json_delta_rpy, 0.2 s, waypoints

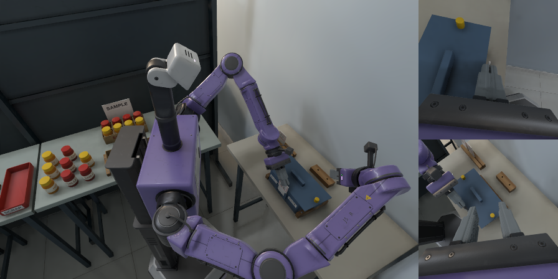R 608 -82 312, 4 67 -74, 100 -6 0, 38. L 488 21 115, 32 -67 -67, -90 -43 0, 2. Base. Camera 202 -537 934, -3 71 -70, 100 1 -3

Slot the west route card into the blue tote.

{"right": {"position": {"x": -0.2, "y": -0.4, "z": 0.1}, "rotation": {"roll": 0.3, "pitch": -0.1, "yaw": 0.5}}, "left": {"position": {"x": 0.1, "y": 0.0, "z": -0.2}, "rotation": {"roll": -0.3, "pitch": -0.3, "yaw": -0.3}, "grip": 0.27}}
